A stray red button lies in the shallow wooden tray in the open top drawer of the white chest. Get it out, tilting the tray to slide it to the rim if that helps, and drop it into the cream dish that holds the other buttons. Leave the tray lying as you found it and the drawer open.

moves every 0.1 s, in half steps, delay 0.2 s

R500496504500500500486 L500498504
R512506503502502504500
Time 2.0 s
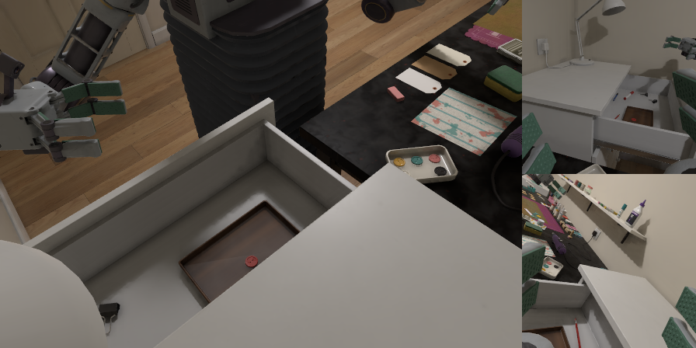C549 R440585354600507503505473404112e370634438 L585588431443507418422465552112e577648544

R532520499506506510471
R552534496507510518500
R564548495509514524460
R568558495513516527460
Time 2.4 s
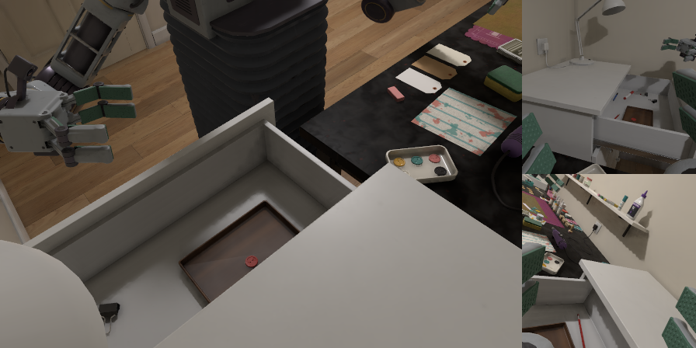C549 R447590354599515500503477403110e369633438 L585588431443507418422465552112e577648544

R568562495513516527460
R564566495513516527476 L500496502
R560568495511516527500
R558570497511516527500
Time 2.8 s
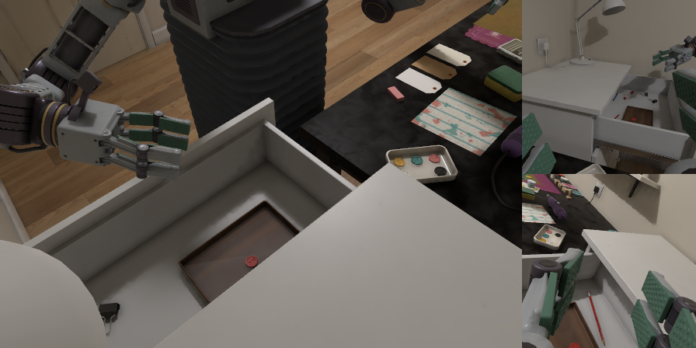C549 R462605352593535491495487401054e364628438 L585588431443507418422465552112e577648544

R556574497513516527500e480450465
R552576496513516527500
R548578496513516527500
R544580496513516529500
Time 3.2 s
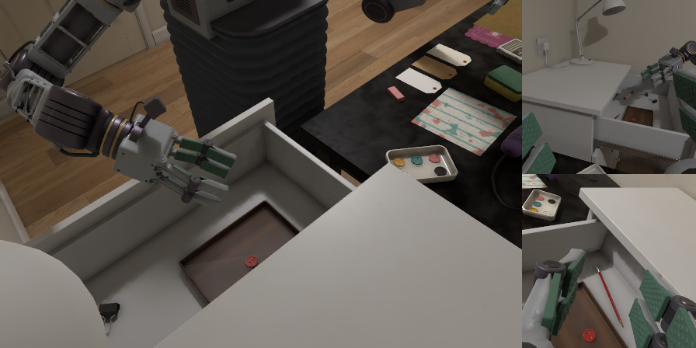C549 R474622350583554485486494401054e360618431 L585588431443507418422465552112e577648544

R538584496511516529500
R530578497509514524500e509430436
R520568499509510518500e511436444
R510554498506508510500e510456462
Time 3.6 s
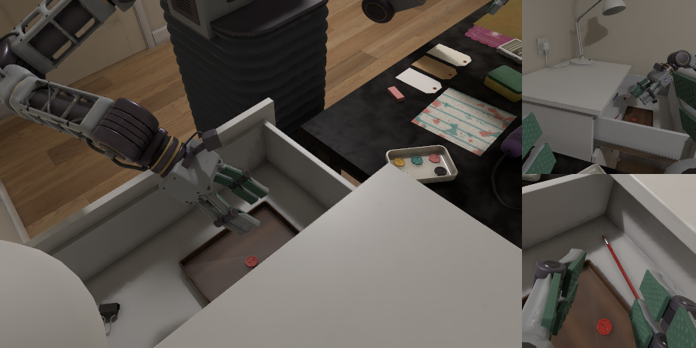C549 R483640349568571482475499403054e361604417 L585588431443507418422465552112e577648544

R502540500
R500522502
hold
hold
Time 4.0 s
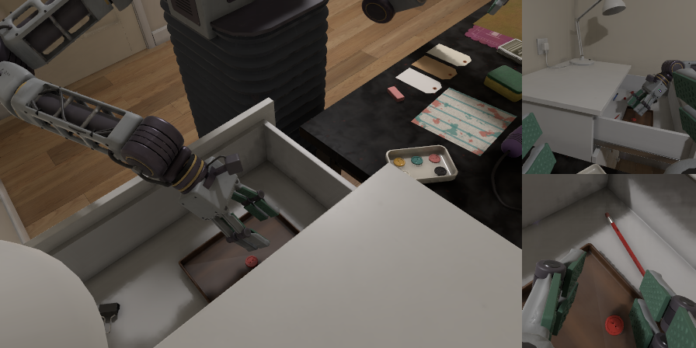C549 R485650348564574481472500404054e362599413 L585588431443507418422465552112e577648544

hold
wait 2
R498496504
R498492506
hold
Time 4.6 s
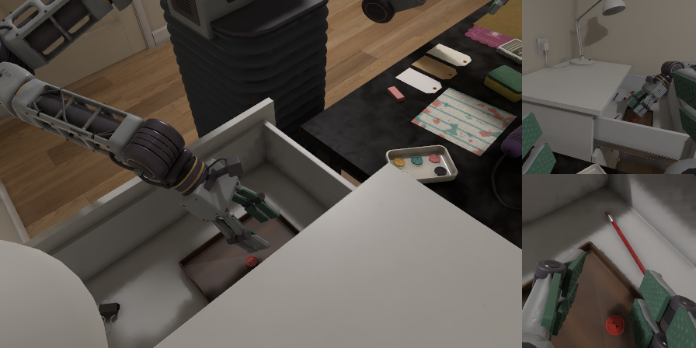C549 R484650348564574481472500404054e362599413 L585588431443507418422465552112e577648544

hold
hold
hold
R490506490500500500485
R483518479
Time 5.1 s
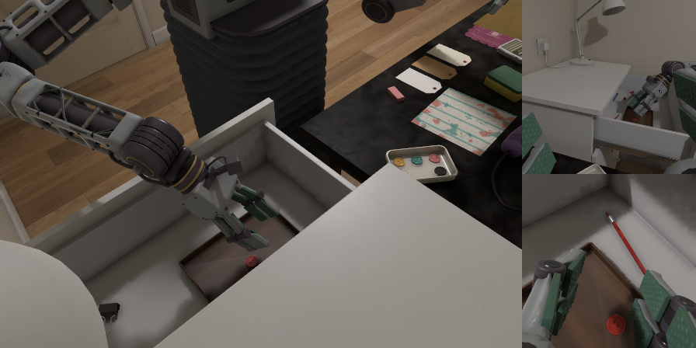C549 R484650349564574481472500404054e362600413 L585588431443507418422465552112e577648544

R483530477
R487538481
R490536492
R496522500
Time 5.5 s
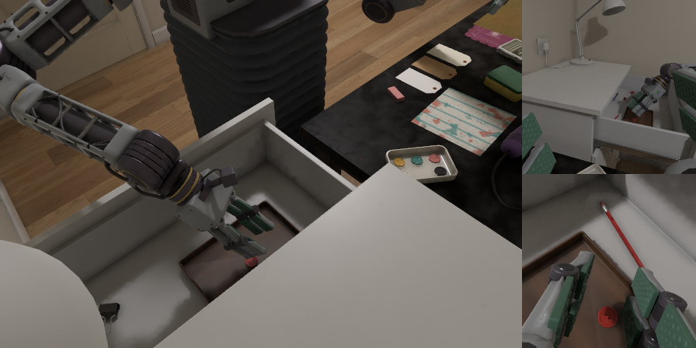C549 R481655344564574481472500404039e363601413 L585588431443507418422465552112e577648544

R498508502
hold
R500498504
hold
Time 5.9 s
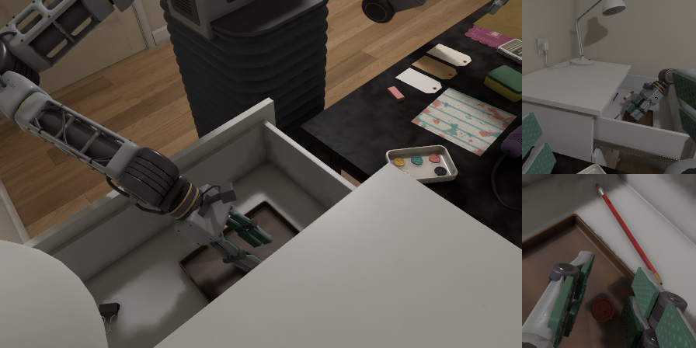C549 R481660343564574481472500404039e363602413 L585588431443507418422465552112e577648544

hold
R498498502
R498502502
R498506502e504496494
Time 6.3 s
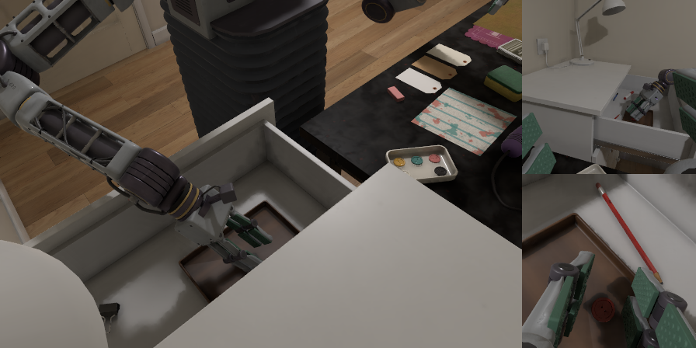C549 R481661343564574481472500404039e363602413 L585588431443507418422465552112e577648544

R500506502
R500504502
R500508502
R498508502
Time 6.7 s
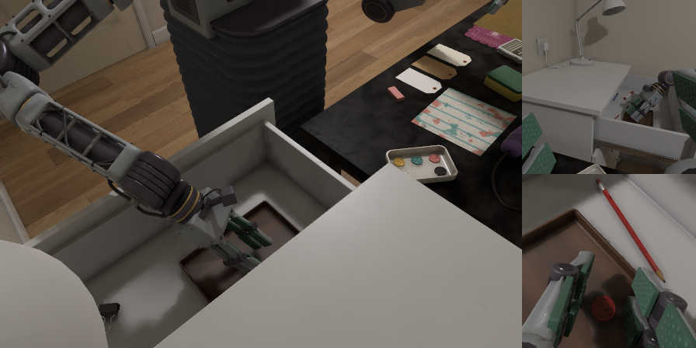C549 R481663343564574481472500404039e363602413 L585588431443507418422465552112e577648544

R498508504
R498496504
hold
R500496502
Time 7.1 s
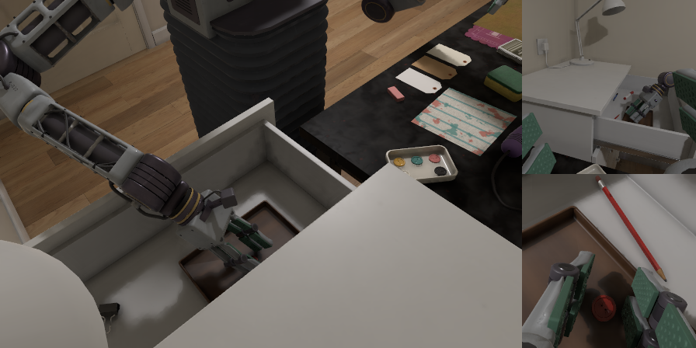C549 R481664343564574481472500404039e364602413 L585588431443507418422465552112e577648544

hold
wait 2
R500496504500500500487
hold
hold
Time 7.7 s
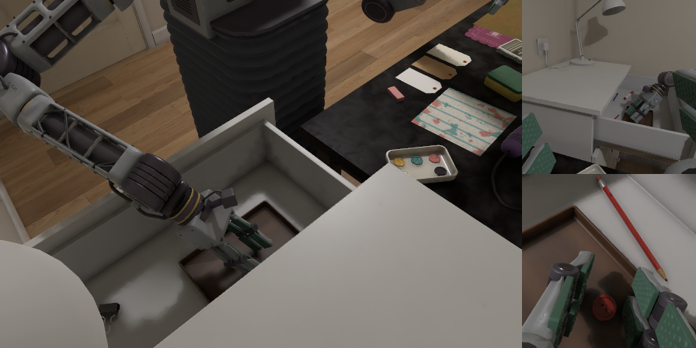C549 R481664343564574481472500404039e364602413 L585588431443507418422465552112e577648544

R498496502
R498496502500500500494
hold
hold
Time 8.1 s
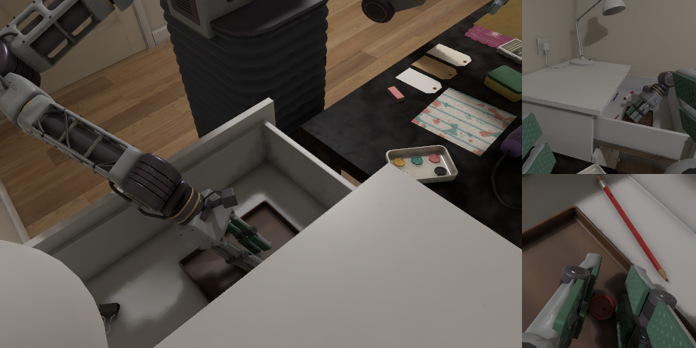C549 R481664343564574481472500404024e363602413 L585588431443507418422465552112e577648544

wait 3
R500494502 L500494502
R500484502e502488496 L500484504e500486498
R500468504e502472498 L500472504e500472498
R500454504e502462498 L500458504e502460498
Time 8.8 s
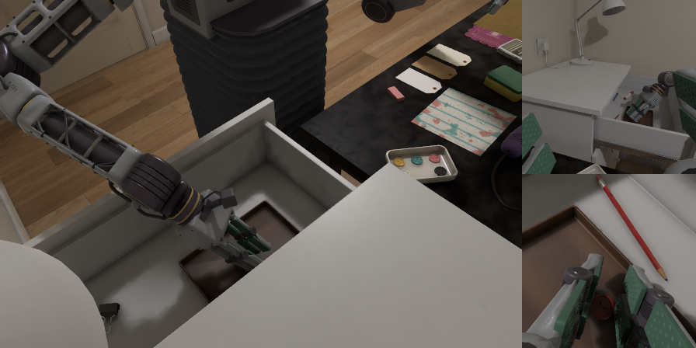C549 R481663343564574482472500404023e364601413 L585588431443507418422465552112e577647544

R498448504e502458498 L500450504e506456494
R498448502e502458498 L500450502e506456494
R500456502e502462496 L500456502e502458496
R500460502e504462496 L502460504e500460498
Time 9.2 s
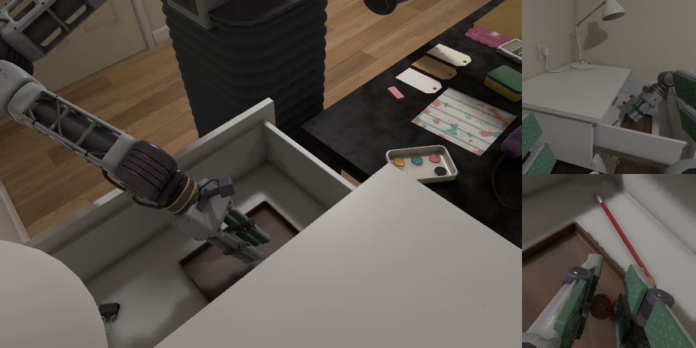C549 R481653343564574481472500404023e363592413 L585578431443507418422465552112e578638543

R500458504e502462498 L502458504e500460498
R498458504e502462498 L500458504e500460498
R498456504e502462498 L500458504e500460498
R500456502e502462498 L500458502e500460498
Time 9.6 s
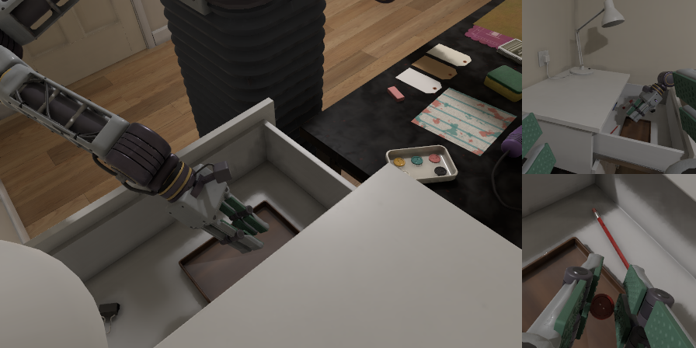C549 R481645343564574482472500404023e363583413 L585569431443507418422465552112e578629543

R500458502e504462496 L500460502e500460498
R500458502e502462498 L500460504e500460498
R498460504e502464498 L500462504e498460500
R498470504e504468498 L500470504e494464502
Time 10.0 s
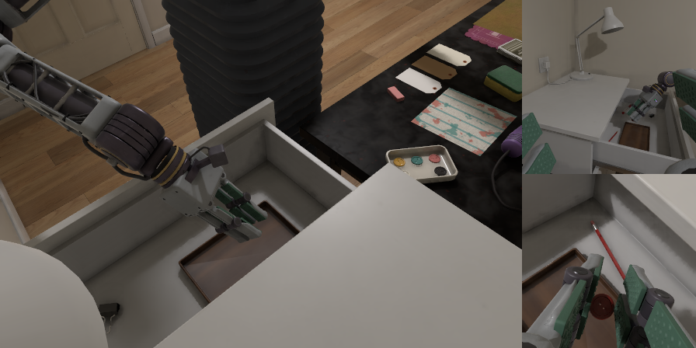C549 R481636342564574482472500404023e363574413 L585561431443507418422465552112e578620543

R500484504
hold
hold
hold
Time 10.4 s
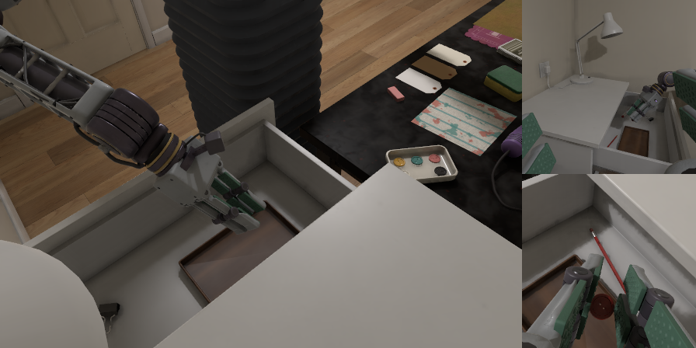C549 R481631343564574482472500404023e364570413 L585556431443507418422465552112e577616544

hold
R500480504
R502462506
R512446511
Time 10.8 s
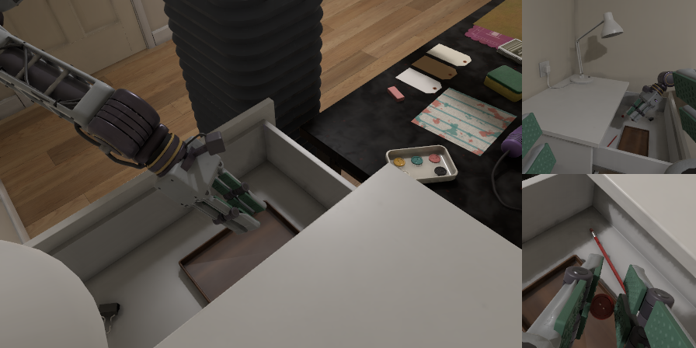C549 R481631343564574482472500404023e363570413 L585556431443507418422465552112e577616544

R525436515
R537442522498496500500e511464472
R543456526498494500500
R545462526500494500500e521512481
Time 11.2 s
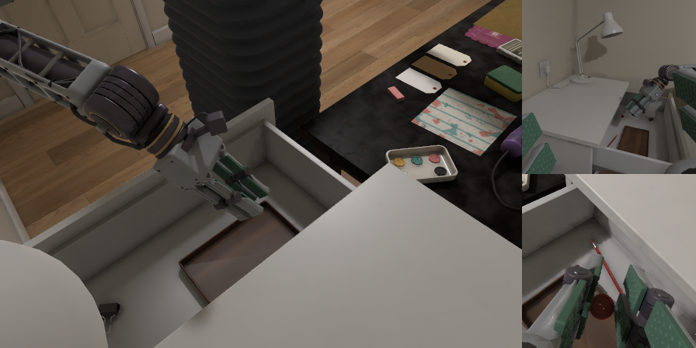C549 R485620345564574481472500404023e364564410 L585556431443507418422465552112e577616544

R547470530500494500500e530558491
R553478532500492498500e540582496
R556480535500492498500e548582494
R564484539500490500500e555568487
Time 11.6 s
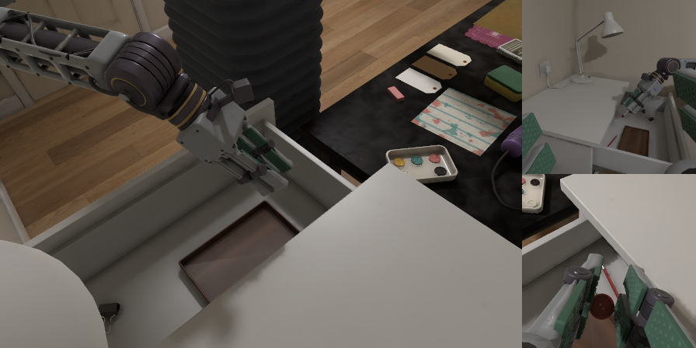C549 R495614350565575484477500403023e370572407 L585556431443507418422465552112e577616544

R576488544500490500500
R584494546500488498500
R588500550500488498500
R586506550498488500500
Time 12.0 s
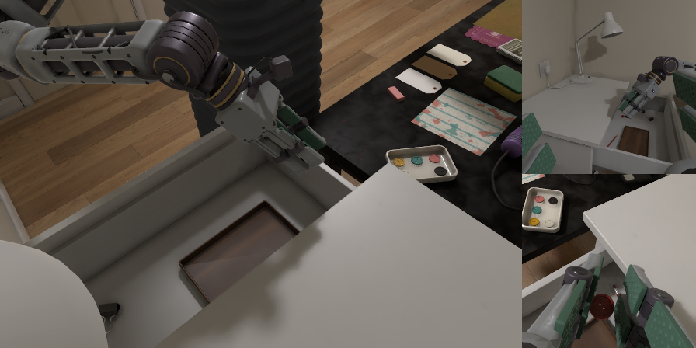C549 R511611359566575489484500401023e383586404 L585556431443507418422465552112e577616544

R586510552498488500500
R586514550500488500500
R586520550500488500500
R584524548500488498500 L500496502
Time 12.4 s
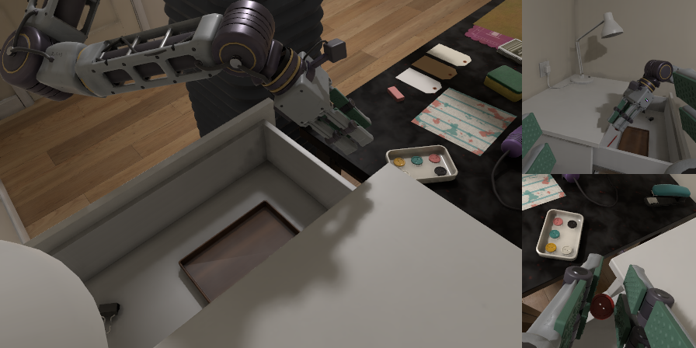C549 R530614369566575496494500400023e400596401 L585556431443507418422465552112e577616544

R580530548500490498500
R580536546500490498500e574524505
R576544544500488500500
R570552541500488500500
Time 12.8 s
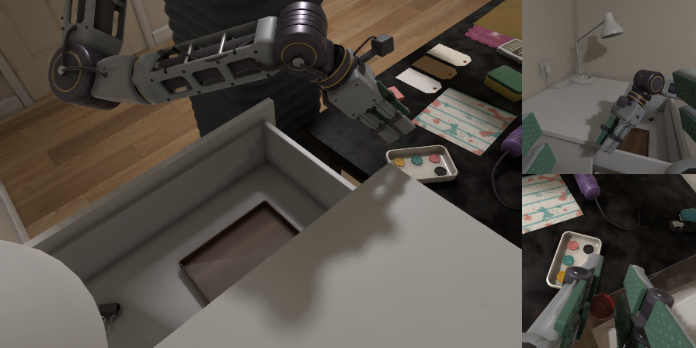C549 R549621379567575502503500400023e417603402 L585556431443507418422465552112e577616544

R564560539500488498500
R551564530498492498500
R535564522498496498500
R517558513
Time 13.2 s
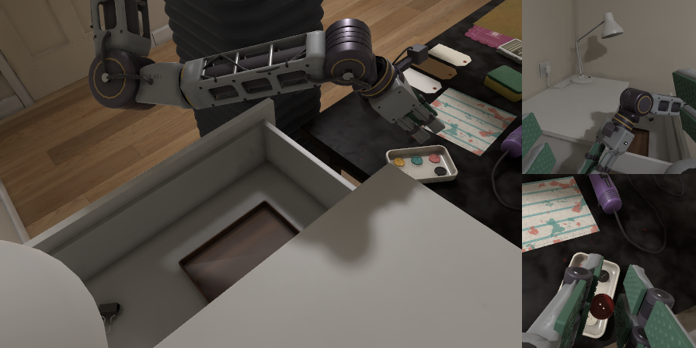C549 R565633388566575508512500401023e431607405 L585556431443507418422465552112e577616544

R504546504e508508508
R498528500
R496510500
hold
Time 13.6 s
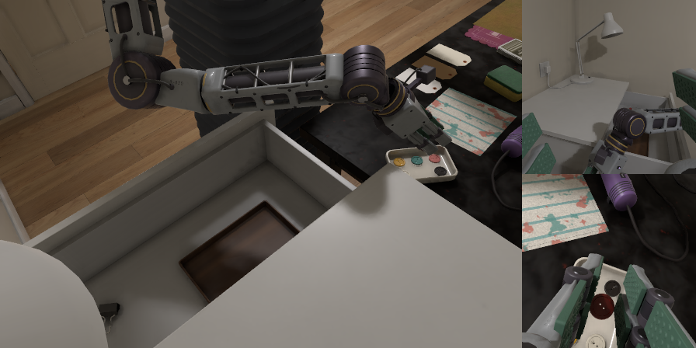C549 R569645390566574508514499401023e433610408 L585556431443507418422465552112e577616544

hold
hold
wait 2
R496498498
hold
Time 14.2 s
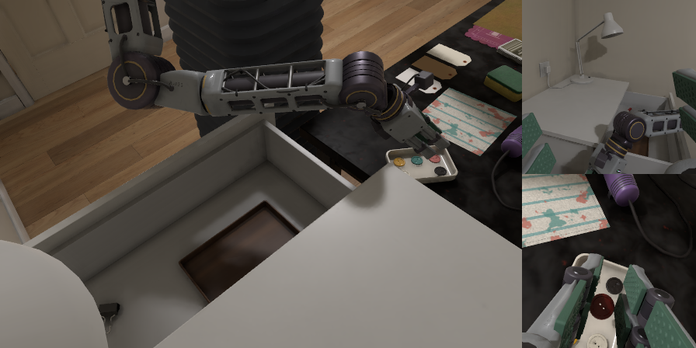C549 R569646390566574508513499401023e432610408 L585556431443507418422465552112e577616544

hold
hold
R494512500
R490530498
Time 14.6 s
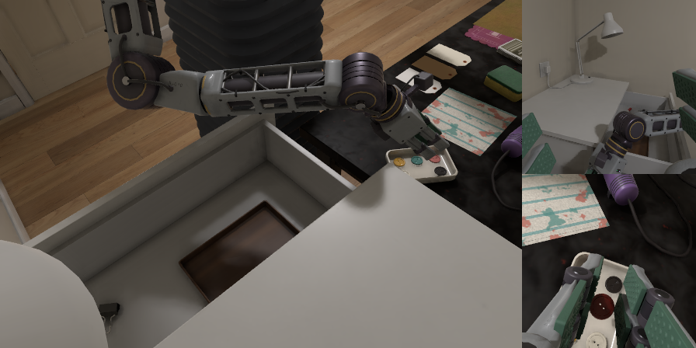C549 R569646390566574508513499401023e432610408 L585556431443507418422465552112e577616544

R490544498
R492546500
R494540502
R498522502
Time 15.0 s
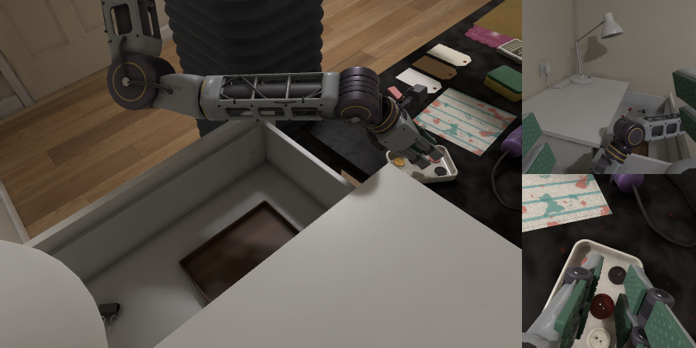C549 R567655389566574509513499401023e431612410 L585556431443507418422465552112e577616544

R498510502
hold
hold
hold
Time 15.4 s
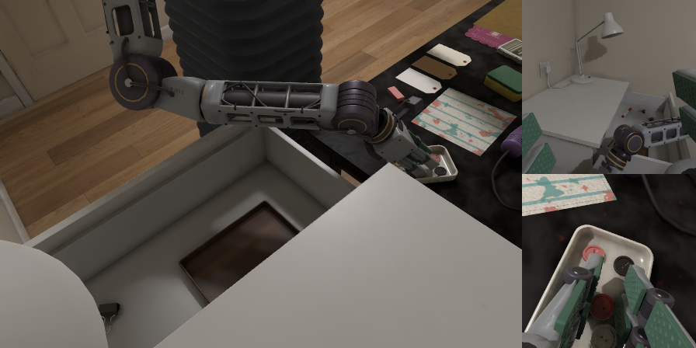C549 R567659389566574508513499401023e431613411 L585556431443507418422465552112e577616544

hold
R498496502500500500514
R498496502500500500508
hold
hold
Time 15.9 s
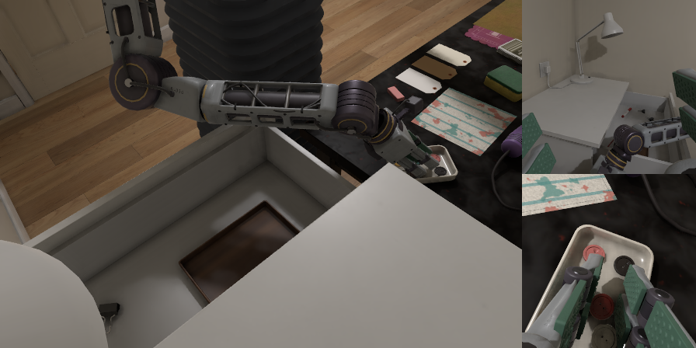C549 R567659389566574508513499401030e431613411 L585556431443507418422465552112e577616544

R498488500
R498470500
R494442500e497484482
R484414497e489478473
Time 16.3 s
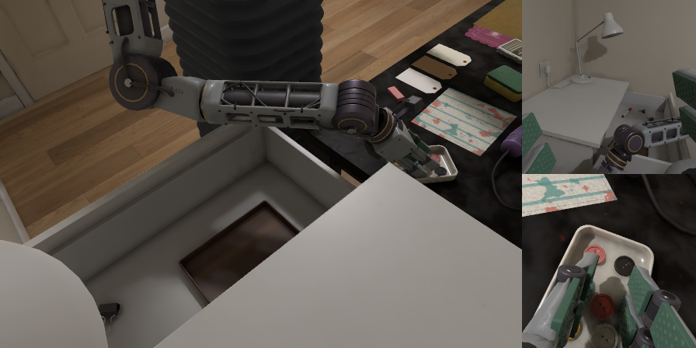C549 R567657389566574508513499401032e431612411 L585556431443507418422465552112e577616544

R474396495500500500540e483476473
R464394496500500500540e477476473
R462410496502498500540
R466434496502498500540
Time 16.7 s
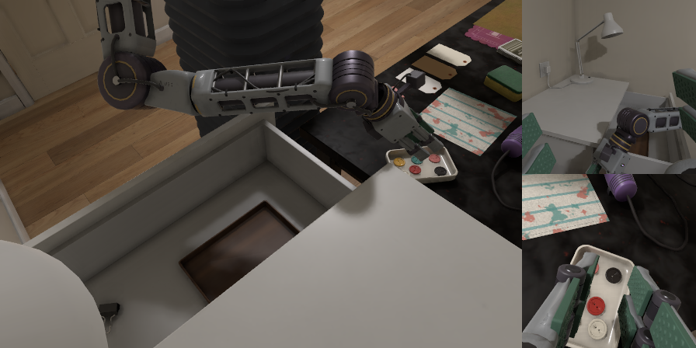C549 R563638389566574508513499401039e426607405 L585556431443507418422465552112e577616544

R478458497500500500540
R490482500500500500528
hold
hold
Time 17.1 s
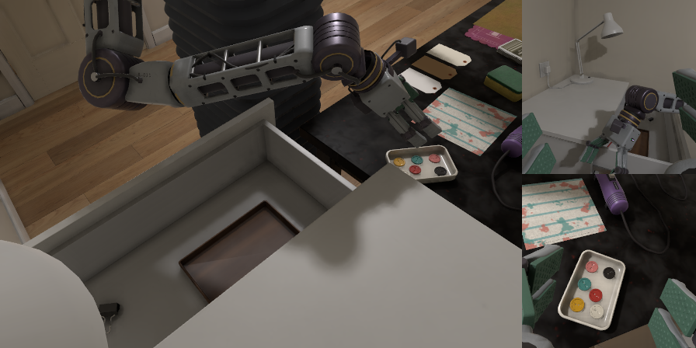C549 R557626388566574508513499401106e422605403 L585556431443507418422465552112e577616544

hold
hold
hold
hold
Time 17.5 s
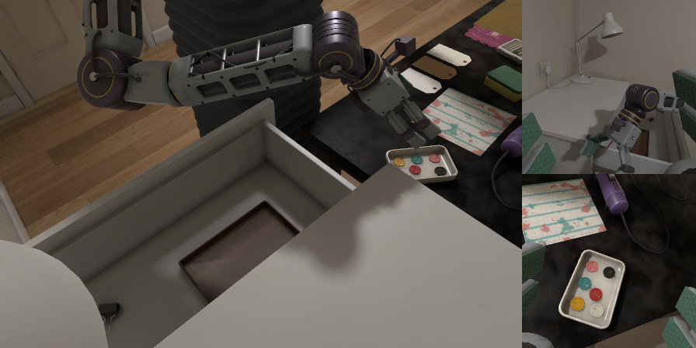C549 R557626388566574508513499401112e422605403 L585556431443507418422465552112e577616544

hold
hold
hold
hold
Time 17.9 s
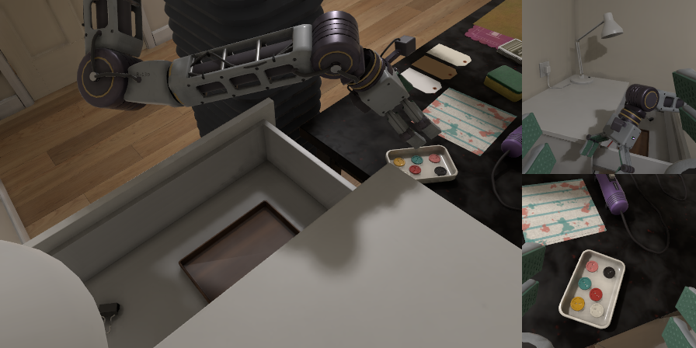C549 R557626388566574509513499401112e422605403 L585556431443507418422465552112e577616544

hold
hold
hold
hold
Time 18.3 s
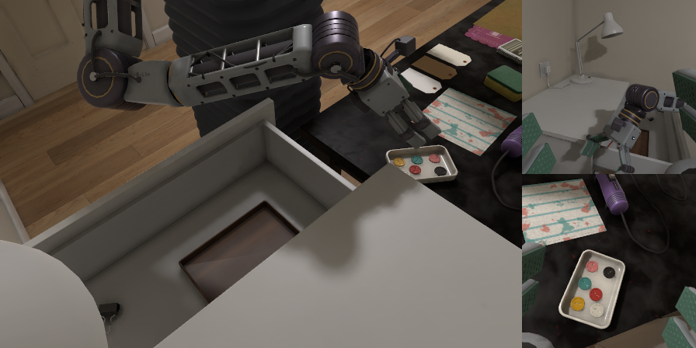C549 R557626388566574509513499401112e422605403 L585556431443507418422465552112e577616544

done
